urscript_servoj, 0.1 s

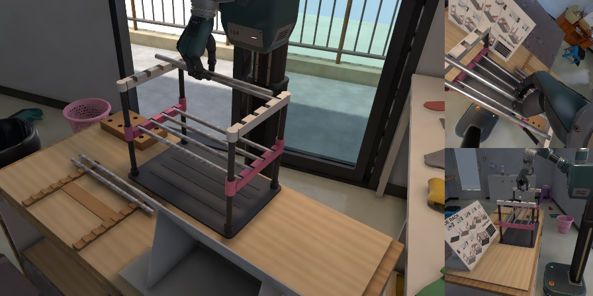R joints 122 12 -101 105 105 -79 91, 404 115 1142, -38 0 -93, 93 0 -38, 10, tips 15 33 124, 24 58 125, 7 59 125, -10 41 61, -22 40 55. Torso joints 737. Base. Camera 1080 688 1536, -65 -50 -58, -62 78 2
servoj([2.1314, 0.2008, -1.7579, 1.8350, 1.8252, -1.3810, 1.5849])
rq_move(229)
set_thumb([0.015, 0.033, 0.124])
set_index([0.024, 0.058, 0.125])
set_middle([0.007, 0.059, 0.125])
set_ring([-0.010, 0.041, 0.061])
set_little([-0.022, 0.040, 0.055])
set_torso([0.737])
set_base([0.000, 0.000, 0.0000])

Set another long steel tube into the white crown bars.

servoj([2.1302, 0.1935, -1.7656, 1.8353, 1.8200, -1.3846, 1.5921])
rq_move(255)
set_thumb([0.016, 0.038, 0.123])
set_index([0.023, 0.055, 0.125])
set_middle([0.006, 0.057, 0.124])
set_little([-0.021, 0.039, 0.056])
set_base([0.000, 0.000, -0.0002])
